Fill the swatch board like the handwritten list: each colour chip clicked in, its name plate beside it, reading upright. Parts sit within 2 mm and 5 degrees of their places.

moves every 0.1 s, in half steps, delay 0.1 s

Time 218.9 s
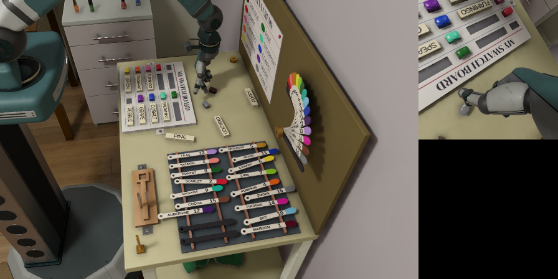C548 R502697482525580445466560572000t563542615i521562625m505540564e446575465

R500500500
hold
Ri500492500
Ri500485495
Ri499485494
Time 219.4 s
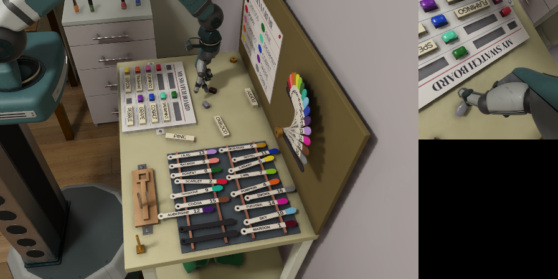C548 R502697483526580446466560572000t563542615i521558626m505540564e446575465

Ri499492496
Ri500497498
hold
hold
hold
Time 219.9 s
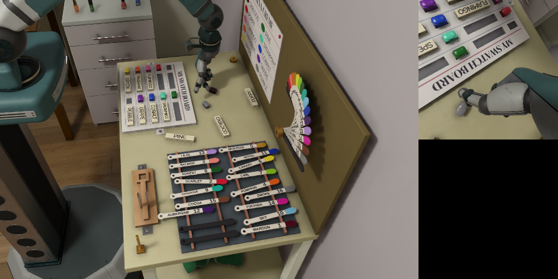C548 R502697483526580446466560572000t563542615i521545619m505540564e446575465

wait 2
R502506494t500499500
R506512487500498500500
R510514477500496500500
R513512474
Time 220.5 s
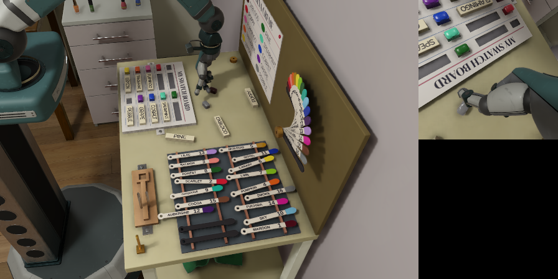C548 R503698481526580446465560572000t563541615i521545619m505540564e447575464

R510514477500498500500
R505516484500498500500
R503520490
R501524496
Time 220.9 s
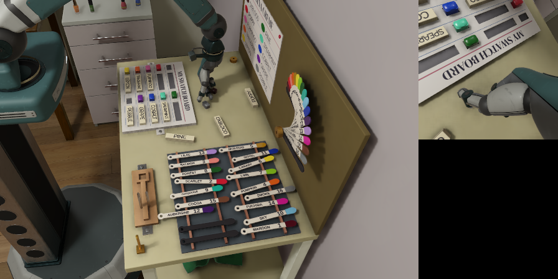C548 R505702477527580446464560571000t563541615i521545619m505540564e449577462

R500524500
R499518502
R500508500
hold
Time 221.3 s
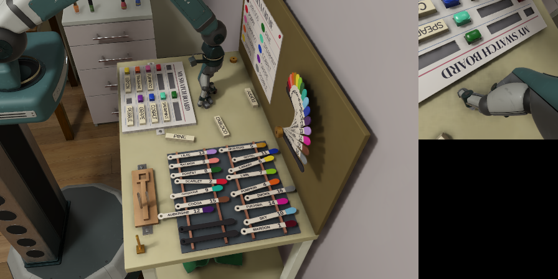C548 R505706476527580446464560571000t563541615i521545619m505540564e451580463

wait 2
Rt491509500
hold
Rt492509500
Rt492507500
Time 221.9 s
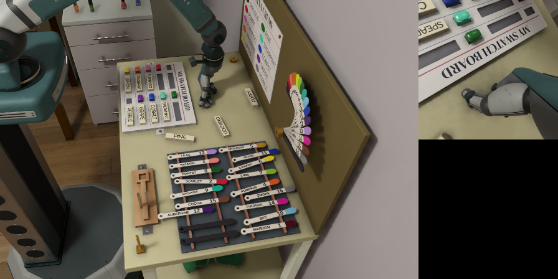C548 R505706476527580446464560571000t555549615i521545619m505540564e451580463

Rt492505500
Rt493504500
Rt493504500
Rt493505500i499499500
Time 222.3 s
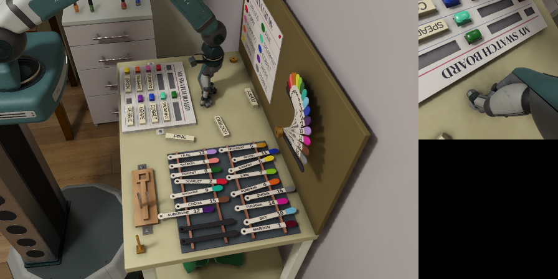C548 R505706476527580446464560571000t550552615i521545619m505540564e451580463

hold
Ri500498500
Rt494503500
hold
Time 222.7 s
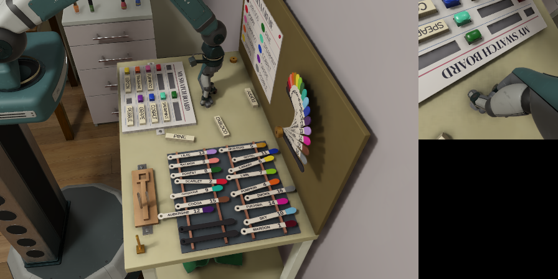C548 R505706476527580446464560571000t549553616i520545620m505540564e451580463

R500500500
R500492500
R500480500
R493468499500504500500
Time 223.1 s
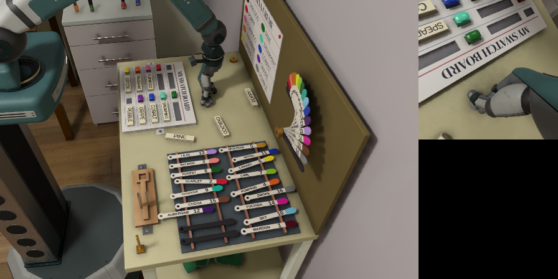C548 R505705476527580446464560571000t549552616i520544620m505540564e450579462

R483460499500508500500
R463466499500518500500
R441476497500528500500
R418486497500534500500
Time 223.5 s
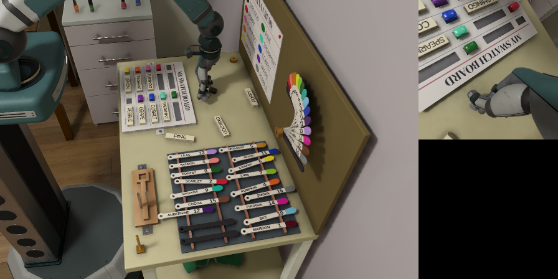C548 R501698476524580445469560573000t548552616i520544620m505540564e447573462

R404494496500534500500
R396500497500534500500
R396500497499532502500
R394500498499522502500
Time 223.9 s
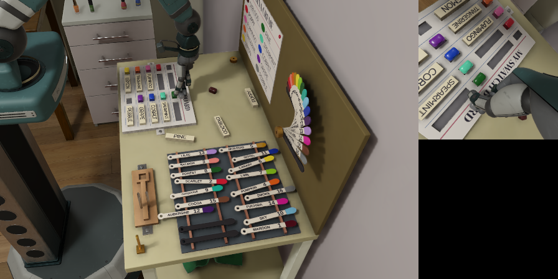C548 R478697475508580440490560579000t548552616i520544620m505540564e437562462

R395500501500512500500
R394500503500506500500
R396500502
R409500502
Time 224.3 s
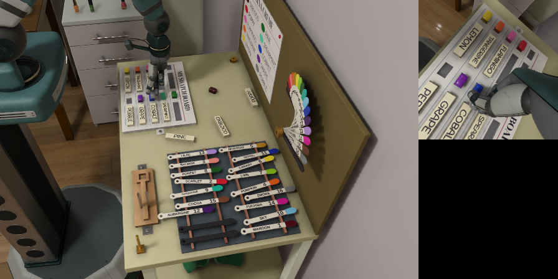C548 R456696476503580440497560580000t548552616i520544620m505540564e428556465

R425502502
R449512500
R472520500
R490524500
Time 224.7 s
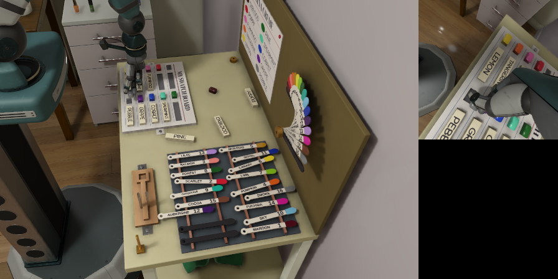C548 R443697476503580440497560580000t548552616i520544620m505540564e424554467

R497522500
R500514500
hold
hold
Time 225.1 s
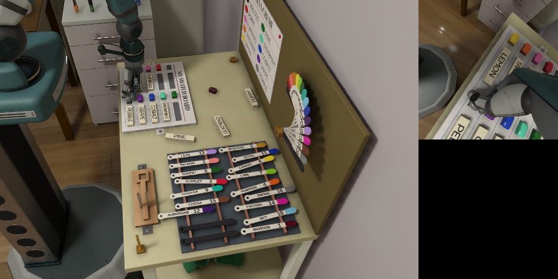C548 R441702476502580440497560580000t548552616i520544620m505540564e426557470

hold
R500504500
R500506500
R500508500
R498508499
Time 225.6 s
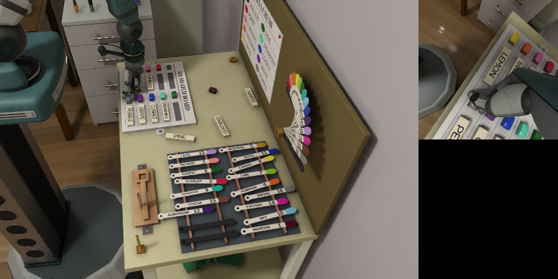C548 R441702476502580440497560580000t548552616i520544620m505540564e427558470

R498506499
R500506497
R500506497t493502501
R497506498
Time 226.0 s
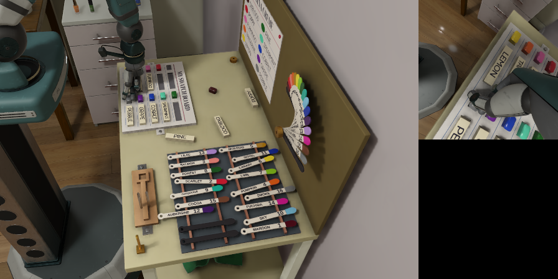C548 R441703476502580440497560580000t548551616i520542619m505540564e428559471

hold
R498504496
R498502496t494504500
R500502497i500501501
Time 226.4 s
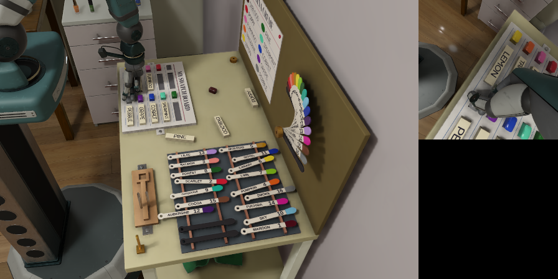C548 R441704476503580440497560580000t548551616i520541618m505540564e428559471

hold
hold
Rt505489503i500501500
R500504500
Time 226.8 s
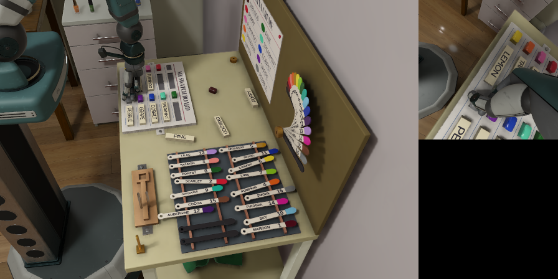C548 R441704476503580440496560580000t549550616i520540618m505540564e428559471

Rt503489503
Rt505489502
Rt506489500
Rt507492499
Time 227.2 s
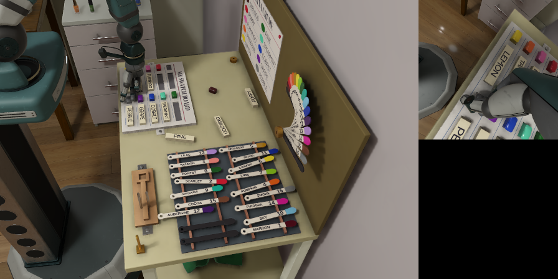C548 R441704476502580440497560580000t556535620i520540617m505540564e428559471

Rt507496498
Rt507500497
Rt508501497
Rt508501496
